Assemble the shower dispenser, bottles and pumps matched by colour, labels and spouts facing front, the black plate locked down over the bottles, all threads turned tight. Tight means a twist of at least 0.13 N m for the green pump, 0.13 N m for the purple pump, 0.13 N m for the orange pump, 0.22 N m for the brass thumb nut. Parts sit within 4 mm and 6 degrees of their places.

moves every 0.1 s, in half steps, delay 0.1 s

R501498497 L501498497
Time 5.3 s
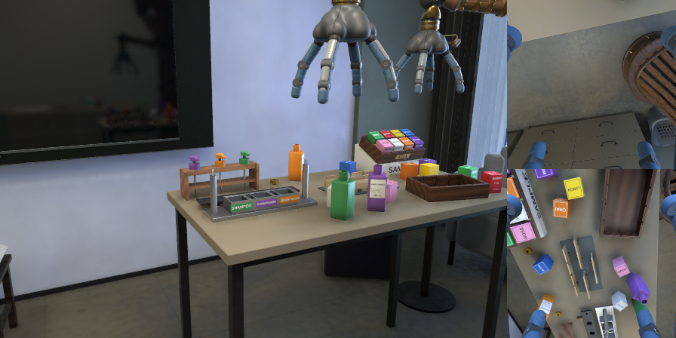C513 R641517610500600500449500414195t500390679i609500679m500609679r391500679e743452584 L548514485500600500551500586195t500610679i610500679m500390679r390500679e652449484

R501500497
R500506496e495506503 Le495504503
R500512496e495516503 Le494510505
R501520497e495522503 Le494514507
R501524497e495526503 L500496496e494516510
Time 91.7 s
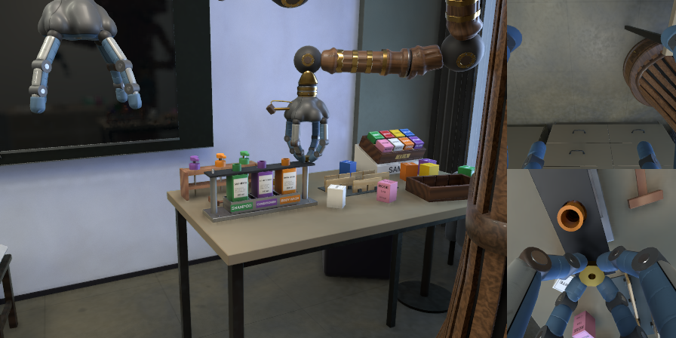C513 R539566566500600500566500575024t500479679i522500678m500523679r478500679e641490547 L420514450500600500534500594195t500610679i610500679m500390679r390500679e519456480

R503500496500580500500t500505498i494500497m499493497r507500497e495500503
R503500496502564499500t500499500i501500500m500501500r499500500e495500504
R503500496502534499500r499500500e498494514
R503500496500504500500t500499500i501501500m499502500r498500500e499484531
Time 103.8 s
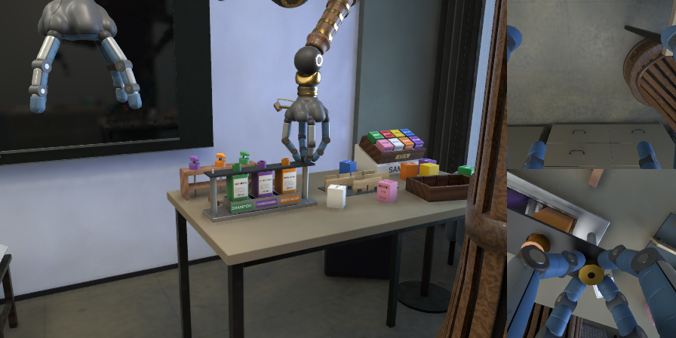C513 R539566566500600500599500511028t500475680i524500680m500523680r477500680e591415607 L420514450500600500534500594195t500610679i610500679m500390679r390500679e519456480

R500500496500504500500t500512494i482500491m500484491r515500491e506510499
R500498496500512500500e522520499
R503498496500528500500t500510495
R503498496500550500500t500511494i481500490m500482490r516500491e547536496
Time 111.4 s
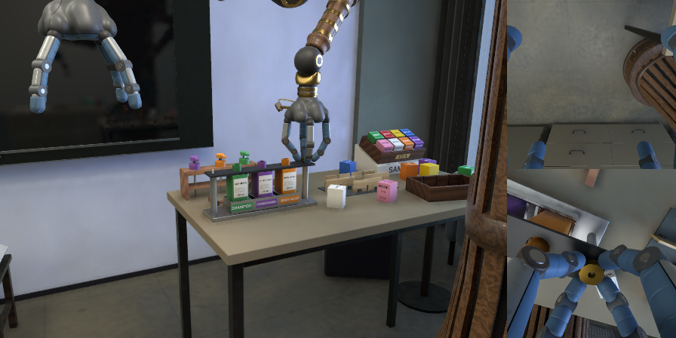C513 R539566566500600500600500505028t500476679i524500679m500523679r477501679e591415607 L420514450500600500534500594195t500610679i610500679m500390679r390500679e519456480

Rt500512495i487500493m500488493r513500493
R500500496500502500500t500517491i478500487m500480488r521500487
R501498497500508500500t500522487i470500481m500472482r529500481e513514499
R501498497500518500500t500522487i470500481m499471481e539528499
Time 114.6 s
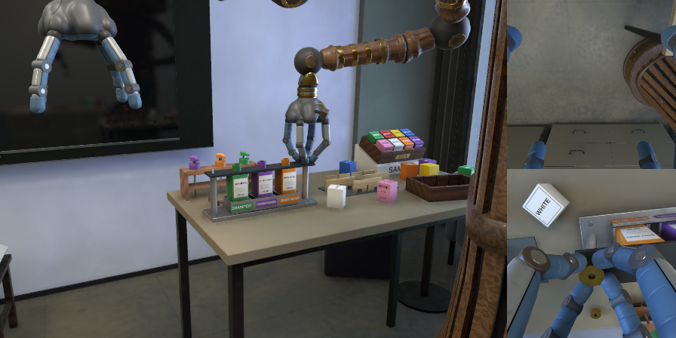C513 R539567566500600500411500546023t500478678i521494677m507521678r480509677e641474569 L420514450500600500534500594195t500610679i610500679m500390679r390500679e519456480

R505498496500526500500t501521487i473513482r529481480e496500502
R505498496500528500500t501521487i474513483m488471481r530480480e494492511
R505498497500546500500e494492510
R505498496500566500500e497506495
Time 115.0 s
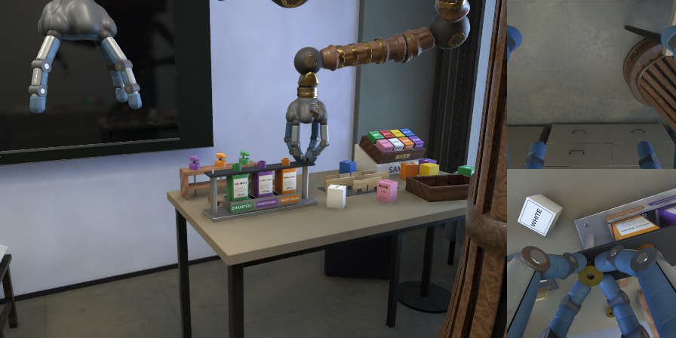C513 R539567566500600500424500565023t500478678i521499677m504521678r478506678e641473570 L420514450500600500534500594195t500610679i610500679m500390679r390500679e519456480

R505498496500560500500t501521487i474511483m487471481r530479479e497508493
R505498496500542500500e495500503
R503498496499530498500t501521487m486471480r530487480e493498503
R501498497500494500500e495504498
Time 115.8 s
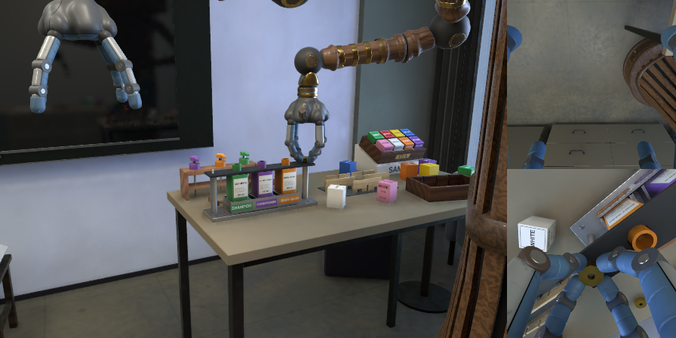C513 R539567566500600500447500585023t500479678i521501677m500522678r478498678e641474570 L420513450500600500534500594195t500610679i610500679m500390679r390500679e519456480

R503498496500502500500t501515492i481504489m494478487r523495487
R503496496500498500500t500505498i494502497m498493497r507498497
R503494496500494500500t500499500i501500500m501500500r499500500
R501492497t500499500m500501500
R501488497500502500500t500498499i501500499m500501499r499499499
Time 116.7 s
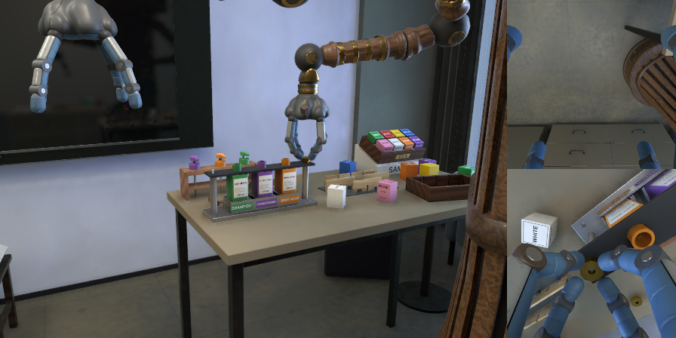C513 R539564566500600500444500583032t500474678i525500677m500525678r474498678e641472571 L420513450500600500534500594195t500610679i610500679m500390679r390500679e519456480

Rt500498500i503500501r498502500
Rm500501501
R501496497
R501482497
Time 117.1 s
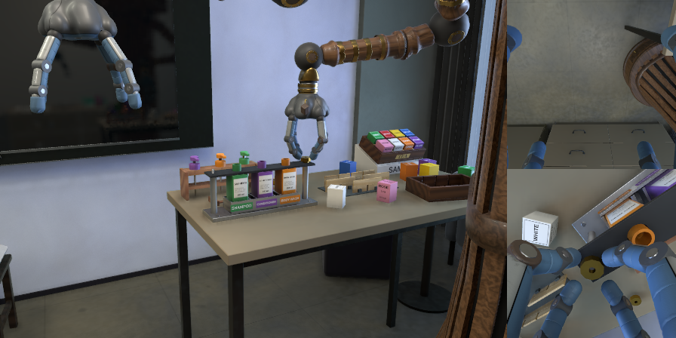C513 R539564566500600500443500582042t500469678i531500679m500531679r469500678e641472572 L420514450500600500534500594195t500610679i610500679m500390679r390500679e519456480

R497468504500498500500
R489462527500492500500
R479464554500486500500
R470474576500480500500
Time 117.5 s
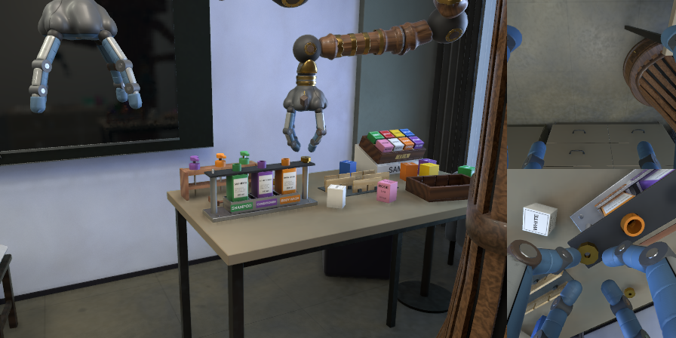C513 R537556573500600500438500579042t500469678i531500679m500531679r469500678e639468576 L420513450500600500534500594195t500610679i610500679m500390679r390500679e519456480

R465484590500478500500
R465490594500478500500
R464490592500478500500e452464543
R466488591501478502500e449462542
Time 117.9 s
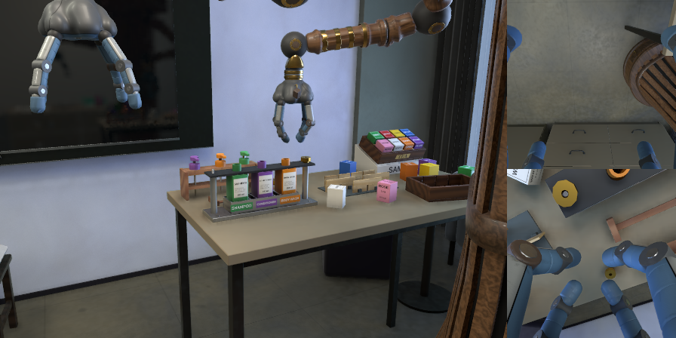C513 R529554593501600499426501567042t500469678i531500679m500531679r469500678e630461585 L420514450500600500534500594195t500610679i610500679m500390679r390500679e519456480

R465490590501476502500
R467502589503474501500
R469522579503472501500
R479556554503472501500
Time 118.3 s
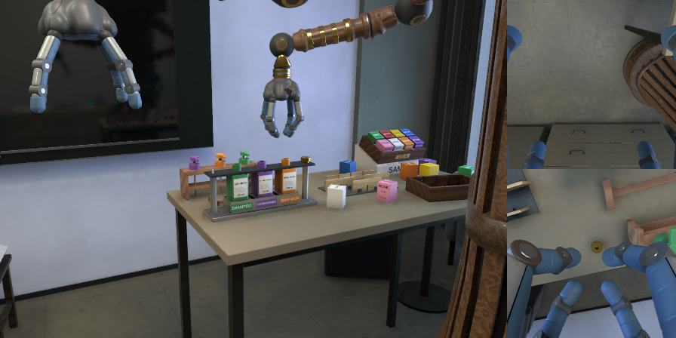C513 R522555611501600499416501554042t500469678i531500679m500531679r469500678e622456591 L420513450500600500534500594195t500610679i610500679m500390679r390500679e519456480

R488582530503474501500e451518494
R497596508501476502500e456528486
R502598499503478501500e459534479
R504598494503482501500e459538475
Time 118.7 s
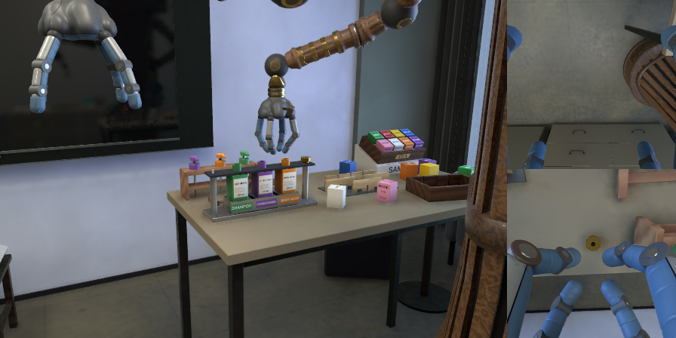C513 R519573618500600499407501536042t500469678i531500679m500531679r469500678e611458591 L420513450500600500534500594195t500610679i610500679m500390679r390500679e519456480

R504590494503486501500e459536473
R504566494503492501500e465528477
R504540494e475518485
R504518494
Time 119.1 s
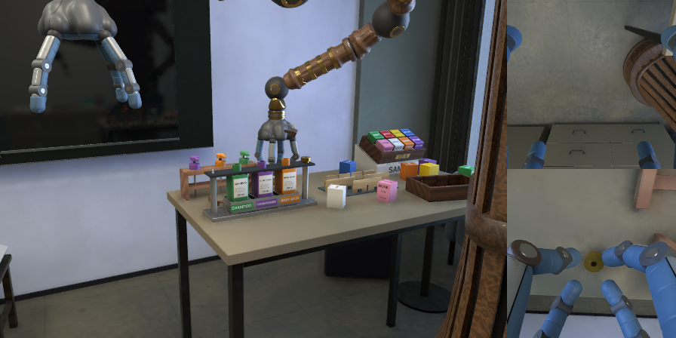C513 R519590618500600500404500528042t500469678i531500679m500531679r469500678e604465586 L420513450500600500534500594195t500610679i610500679m500390679r390500679e519456480

hold
hold
hold
R495500503
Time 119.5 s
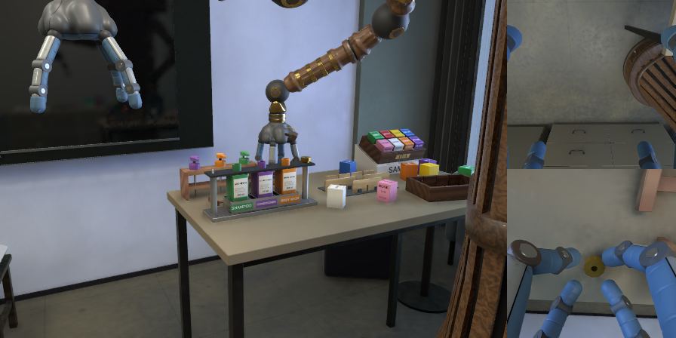C513 R519591617500600500404500528042t500469678i531500679m500531679r469500678e603466585 L420513450500600500534500594195t500610679i610500679m500390679r390500679e519456480

R489506505
R491520504
R495530503
R499526498
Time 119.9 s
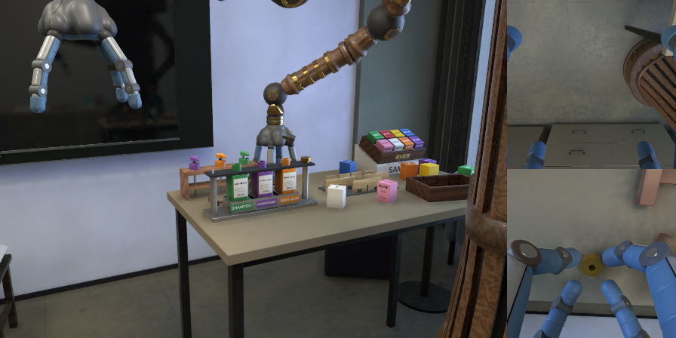C513 R518595619500600500404500528042t500469678i531500679m500531679r469500678e599467584 L420514450500600500534500594195t500610679i610500679m500390679r390500679e519456480

R501518497
R504508498
hold
hold
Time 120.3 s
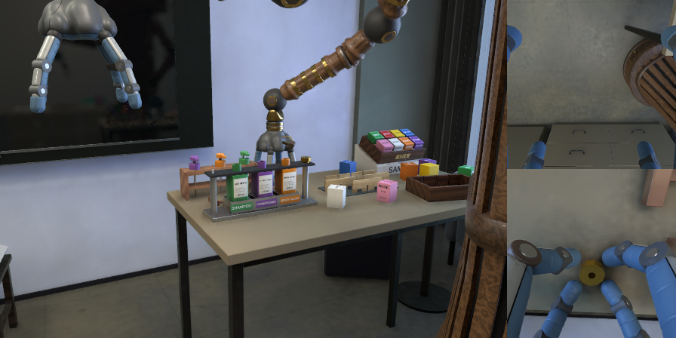C513 R518599619500600500404500528042t500469678i531500679m500531679r469500678e596469582 L420513450500600500534500594195t500610679i610500679m500390679r390500679e520456480

hold
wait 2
R498496496
hold
hold
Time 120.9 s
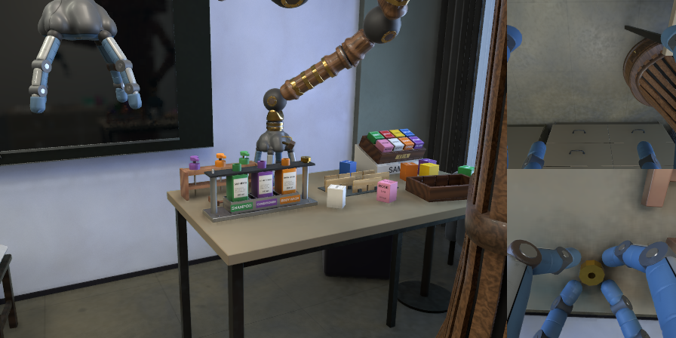C513 R517599619500600500404500528042t500469678i531500679m500531679r469500678e596469582 L420514450500600500534500594195t500610679i610500679m500390679r390500679e519456480

hold
Rt500504500i496500500m500494499r504500500
hold
Rt500504500i495500500m500495500r504500500
Rt500504500i495500500m500496500r504500500
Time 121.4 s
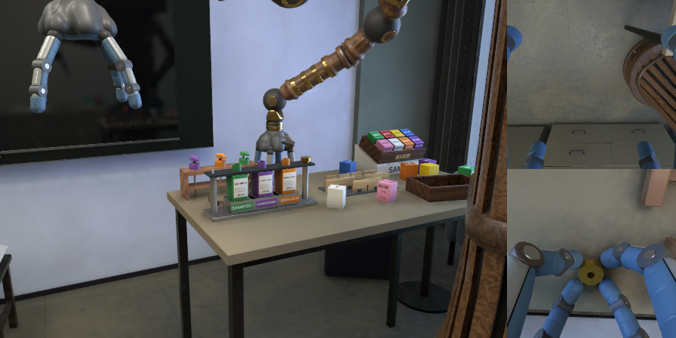C513 R517599619500600500404500528034t500473678i528500679m500526678r472500679e596469582 L420513450500600500534500594195t500610679i610500679m500390679r390500679e519456480

Rt500504500i495500500m500496500r504500500
Rt500504500i495500500m500495500r504500500
Rt500499500i498500500m500498500r505500500
Rt500502499i496499498m500496498r503500498
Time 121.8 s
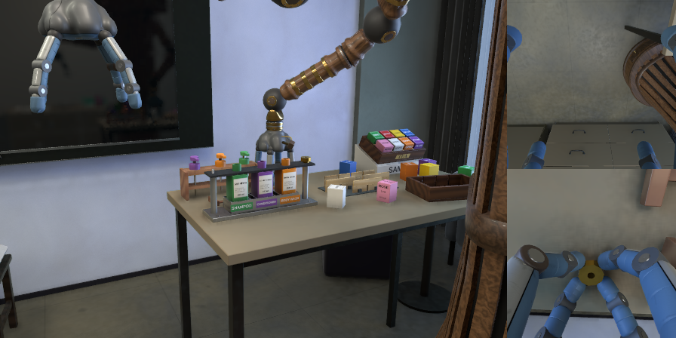C513 R517599619500600500404500528028t500476679i524501679m500523679r475500679e596469582 L420513450500600500534500594195t500610679i610500679m500390679r390500679e519456480

Rt500508496i488499494m500489494r511500494
Rt500514493i481500489m500482490r517500490
R501488497t500515492i479500488m500481489r519500489
R501472497
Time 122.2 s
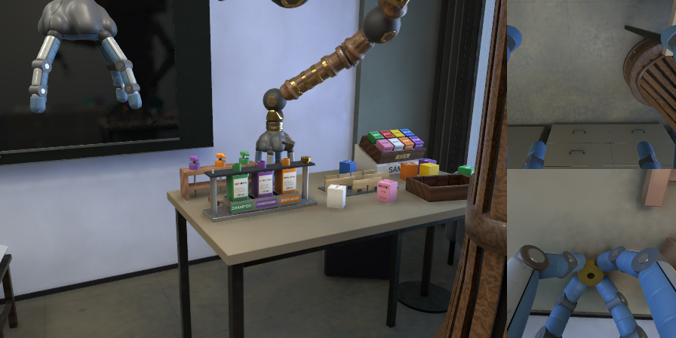C513 R517599619500600500404500528025t500477678i522501678m500522678r477500678e596469582 L420514450500600500534500594195t500610679i610500679m500390679r390500679e519456480

R503450496500498500500t500511495i484499492m501484492r516501492
R503428496500494500500t500509496i487499494m501487494r512501494e524468528
R502410499500474500500i486498493m501486493r513501493e527452538
R500398500498444501500t500511494i484498491m501484491r516501492e525442544
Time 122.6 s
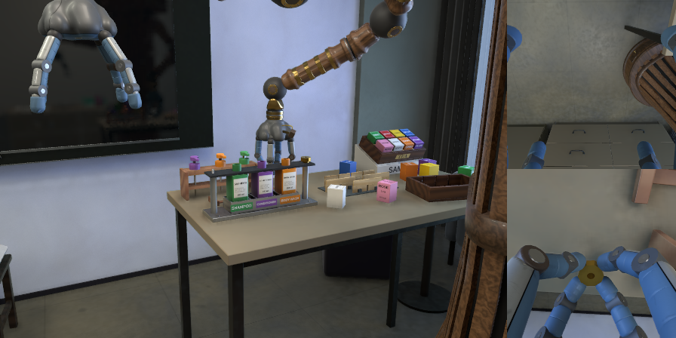C513 R517587619500600501403500524025t500477678i522501678m500522678r477500678e602465586 L420513450500600500534500594195t500610679i610500679m500390679r390500679e519456480

R501392497497424499500t500513493i481498490m501482490r517501491e521432545
R501390497499416498500i481499489m501481490r518501490e514426544
R495398489499410498500e505428539
R486408471499404498500e495430536
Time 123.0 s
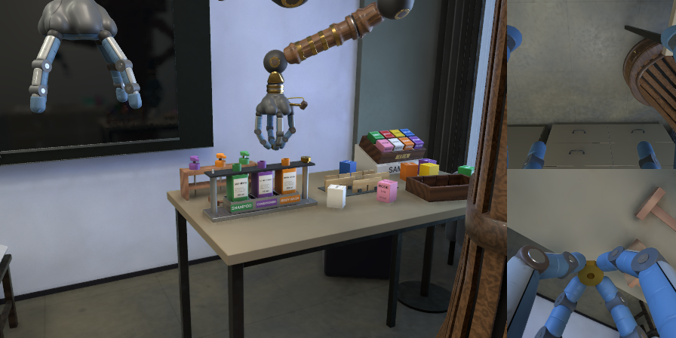C513 R517562618500600501409500459025t500477678i522500678m500521678r477500678e610446597 L420513450500600500534500594195t500610679i610500679m500390679r390500679e519456480

R474430448497402499500e478442528
R461458427497404499500e459462517
R452480412500408500500e445476510
R451492406500414500500e436482506
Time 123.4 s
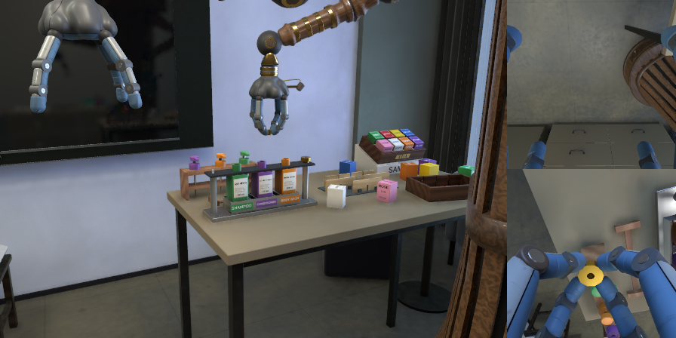C513 R511552607500600500451500413025t500477678i522500678m500521678r477500678e607438602 L420513450500600500534500594195t500610679i610500679m500390679r390500679e519456480

R450496404499416498500e428486501
R450498404499416498500e426488497
R450498404498416501500e424490494
R451498406498416501500e421488491
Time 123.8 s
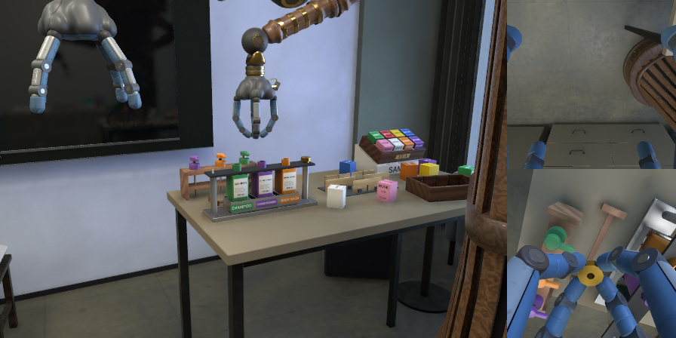C513 R499552586501600500514500401025t500477678i522500678m500521678r477500678e593434602 L420514450500600500534500594195t500610679i610500679m500390679r390500679e519456480

R451496406500416500500
R450496404500416500500
R450496404498416501500t500513493i481498490m502482490
R450498404498416501500e412486473
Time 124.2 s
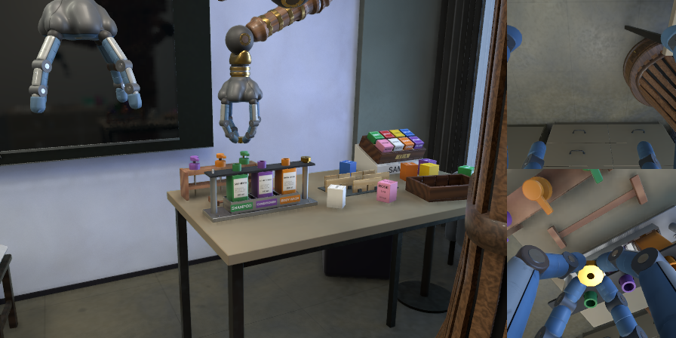C513 R488552566501600500571500430025t500477678i522500678m500521678r477500678e575431600 L420514450500600500534500594195t500610679i610500679m500390679r390500679e520456480

R450498404501416502500
R449496407501416502500
R452502408500416500500
R456508410498414501500
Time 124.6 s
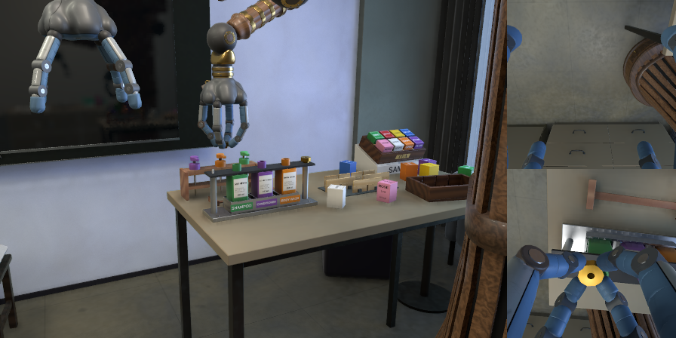C513 R477552546500600500599500487025t500477678i522500678m500522678r477500678e556428593 L420514450500600500534500594195t500610679i610500679m500390679r390500679e520456480

R468518431498424501500e433502456
R484526466500446500500
R495522489500468500500
R503510496
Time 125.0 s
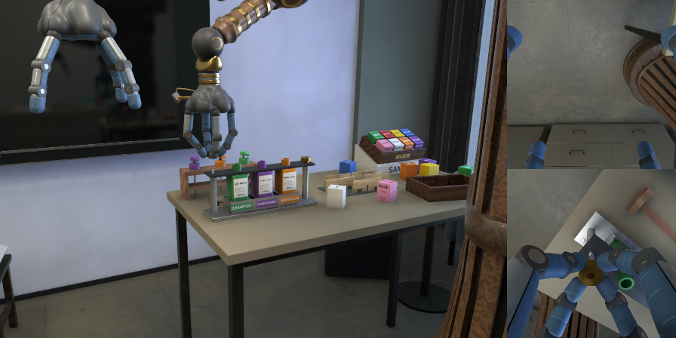C513 R470557534501600500593499536025t500477678i522500678m500522678r477500678e542428584 L420514450500600500534500594195t500610679i610500679m500390679r390500679e520456480

hold
hold
hold
R501512497501500502500
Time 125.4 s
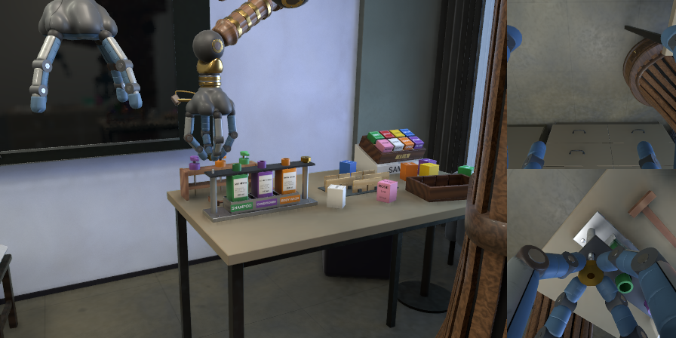C513 R471557534501600500592500538025t500477678i522500678m500522678r477500678e542429584 L420513450500600500534500594195t500610679i610500679m500390679r390500679e520456480

R501526497
R503528496
R502520499
R502514499
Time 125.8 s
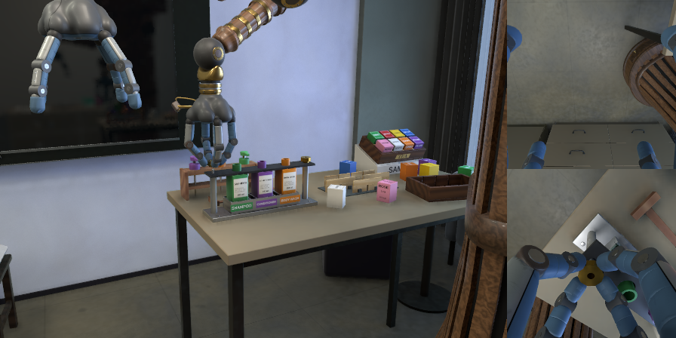C513 R471563534500600500592500538025t500477678i522500678m500522678r477500678e542432583 L420514450500600500534500594195t500610679i610500679m500390679r390500679e520456480

R503512496
R503510496
R501510497
R501506497
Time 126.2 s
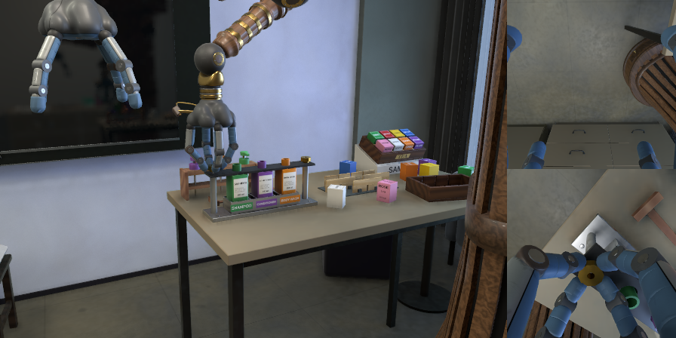C513 R471566534500600500592500538025t500477678i522500678m500522678r478500678e542435581 L420513450500600500534500594195t500610679i610500679m500390679r390500679e520456480

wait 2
Rt500514492i480499488m502480489r518500490
R501500497500502500500
R500500496500508500500
R500500496500518500500
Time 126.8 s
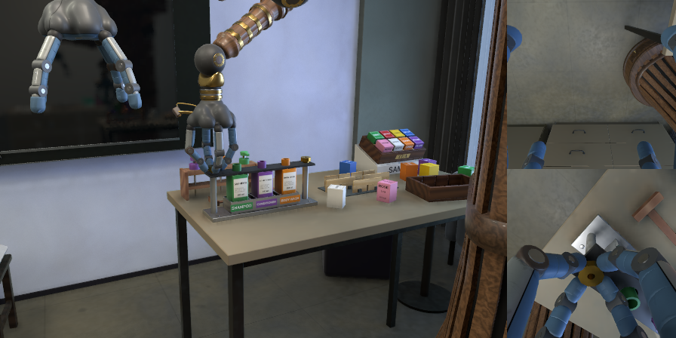C513 R471566534500600500593500538024t500478678i522500678m500522678r478500678e542435581 L420514450500600500534500594195t500610679i610500679m500390679r390500679e520456480

R501500497500540500500
R501500497500562500500e510520498
R501500497500580500500
R501500497500592500500
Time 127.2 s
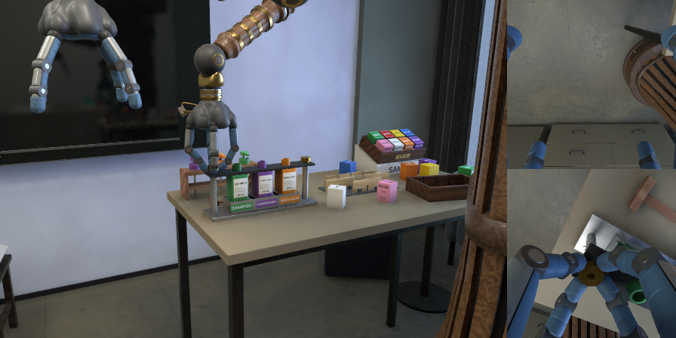C513 R471566534500600500599500510024t500478678i522500678m501522678r478500677e543437582 L420514450500600500534500594195t500610679i610500679m500390679r390500679e520456480

R500500496501598502500e522538494
R501500497501600502500
R499500498498602501500e523538493
R499500498500604500500
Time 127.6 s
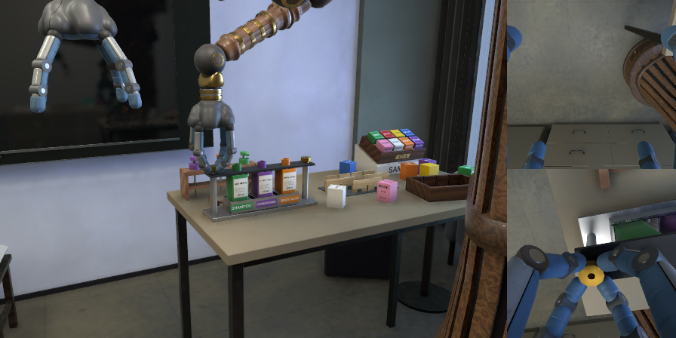C513 R471566534500600500576500435024t500478678i522500678m501522678r478500677e550446581 L420513450500600500534500594195t500610679i610500679m500390679r390500679e520456480

R499500498500604500500
R499500498500604500500
R501500497501604502500e523544483
R501500497501604502500
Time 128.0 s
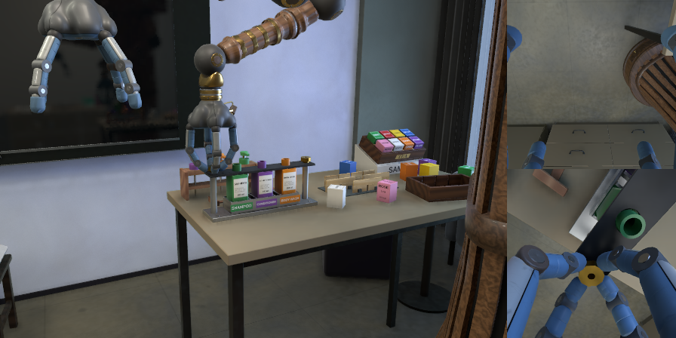C513 R471566534500600499518499402024t500478678i522500678m501522678r478501677e555454580 L420513450500600500534500594195t500610679i610500679m500390679r390500679e520456480

R499500498500604500500
R499500498500604500500e521546475
R499500498500604500500
R501500497500604500500
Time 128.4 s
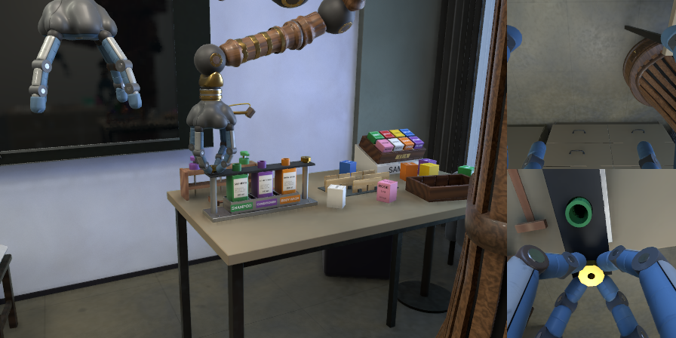C513 R471566534500600499443499418024t500478678i522500678m501522678r478500677e561463575 L420513450500600500534500594195t500610679i610500679m500390679r390500679e520456480

R501498497500604500500i479500489m500480489r518499491e520546466
R501498497502604499500
R501500497503602501500
R501500497501602502500e518544458
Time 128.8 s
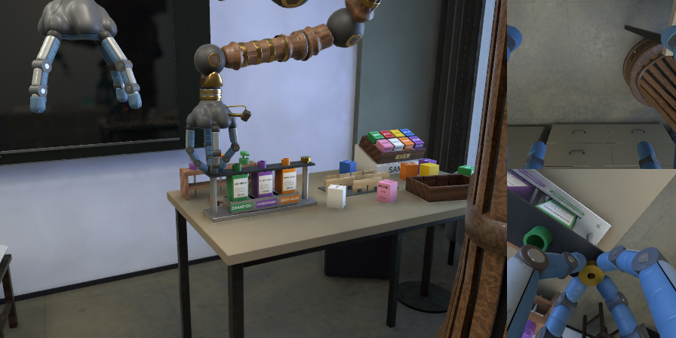C513 R471566534500600499402500482024t500477678i522500678m500522678r478500678e567474568 L420514450500600500534500594195t500610679i610500679m500390679r390500679e520456480

R501498497500604500500
R501500497500604500500
R501500497501602502500e510538451
R501498497501602502500
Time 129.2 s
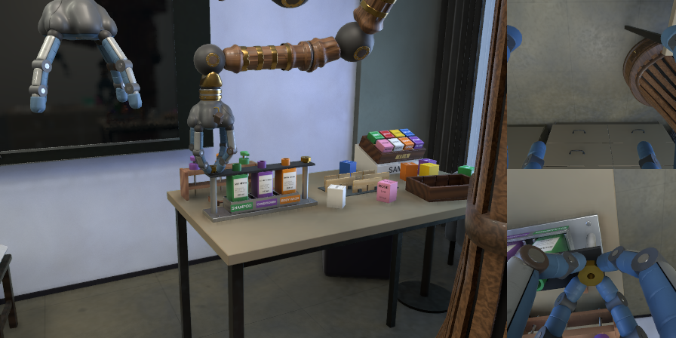C513 R471566534500600499418500557024t500477678i522501678m500522678r477500678e572484558 L420513450500600500534500594195t500610679i610500679m500390679r390500679e520456480

R501498497500602500500e506532451
R501500497500602500500
R501500497502602499500e499524452
R501498497502604499500
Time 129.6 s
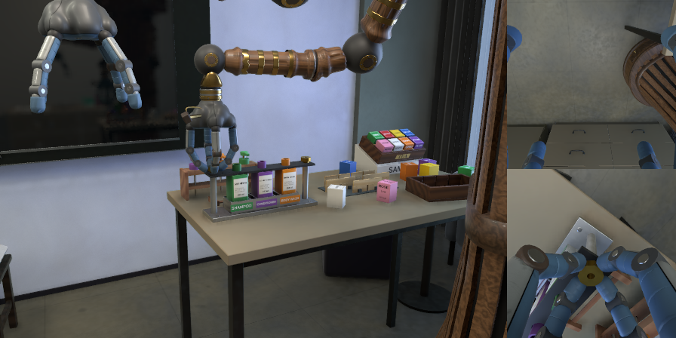C513 R471566534500600499482501598024t500477678i522501678m500522678r477500678e575492547 L420514450500600500534500594195t500610679i610500679m500390679r390500679e520456480

R501498497501604502500e497518457
R501500497501600502500t500512494i483499491m502483491r516500492
R500500496503586501500t500505498i493499497m501493497r507500497
R500498496502568499500t500499500i501500500m500501500r499500500
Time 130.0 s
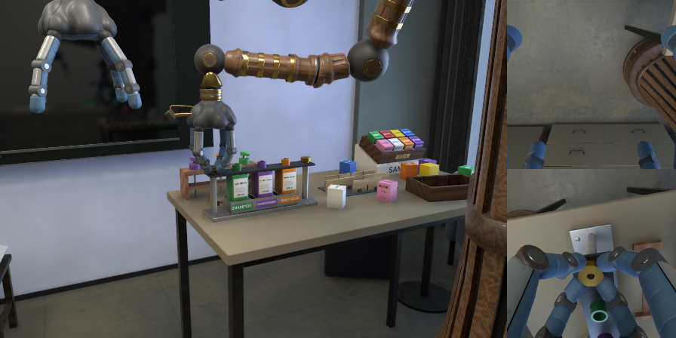C513 R471566534500600499556501583025t500477678i522501678m500522678r477500678e576496537 L420513450500600500534500594195t500610679i610500679m500390679r390500679e520456480

R501498497500538500500t500499500e494502496
R501498497501506502500t500498500i501500500m500501500r498500500
R501498497501474502500t500498500i501500500m500502500r498500500
R501498497500448500500t500497499i503500499m500502499r497499499
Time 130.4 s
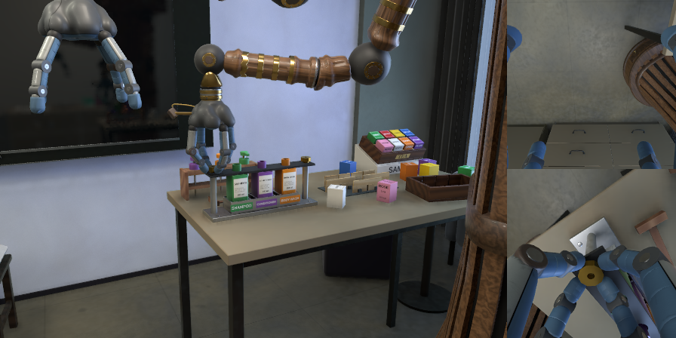C513 R471566534500600500579500561029t500475678i524501679m500524679r475500678e576498534 L420514450500600500534500594195t500610679i610500679m500390679r390500679e520456480

R501498497502422499500t500499499m500502499e489482538
R501498497502402499500r499500500
R502498499500394500500e489474552
R502498499498392501500t500500501i501500501m500501501r500500501
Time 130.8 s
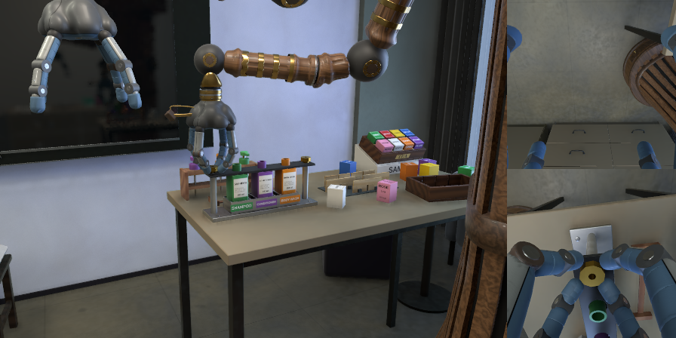C513 R471566534500600501525499597033t500473677i526501678m500526678r473499678e575494542 L420513450500600500534500594195t500610679i610500679m500390679r390500679e520456480

R502498499500392500500t500499501i502499501m500502501r499500501e485466558
R501498497500392500500t500498501
R502496499499390498500
R502496499499390498500e476454558
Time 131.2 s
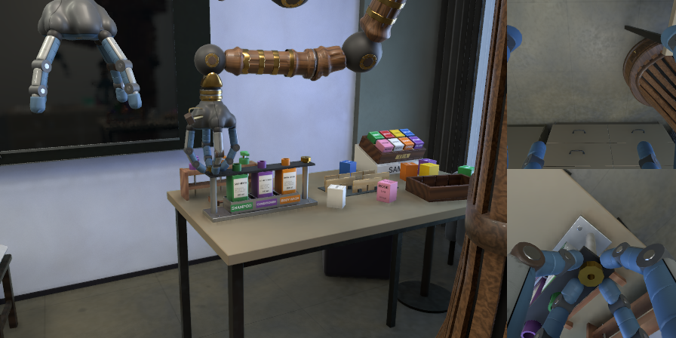C513 R471566534499600501455499589036t500473678i528500679m500528679r472500679e574489551 L420513450500600500534500594195t500610679i610500679m500390679r390500679e520456480

R499498498500392500500m500501500r499500500
R499498498500392500500e471452551
R501498497499392498500
R502496499499392498500e468448544
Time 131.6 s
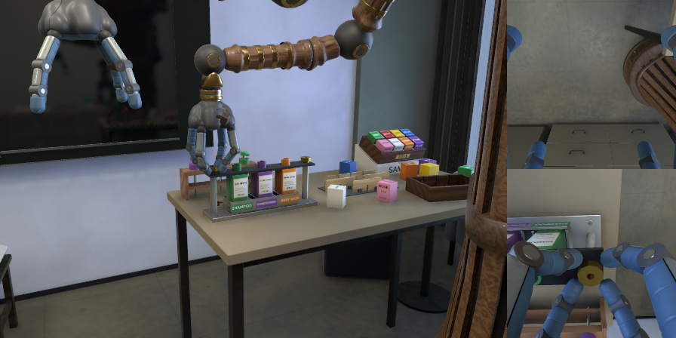C513 R471566534499600501403499526037t500472679i528500679m500529679r472500679e570480563 L420514450500600500534500594195t500610679i610500679m500390679r390500679e520456480

R501496497499392498500
R501496497500392500500
R501498497500392500500e466448531
R501498497499394498500
